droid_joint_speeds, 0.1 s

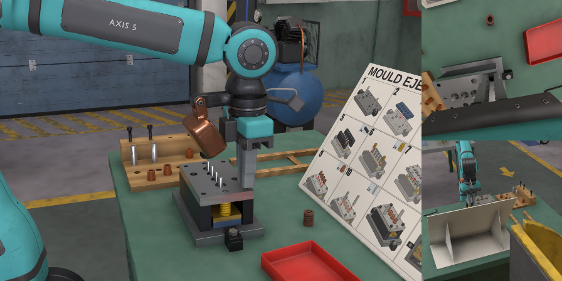R joints 10 -21 125 0 76 167, 426 -66 103, 0 0 -100, 6 -100 0, 12. Camera 171 -744 431, 26 91 -34, 96 -27 -1

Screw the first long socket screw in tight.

[0.03, -0.01, 0.01, 0.00, 0.00, -0.03, 1.00]
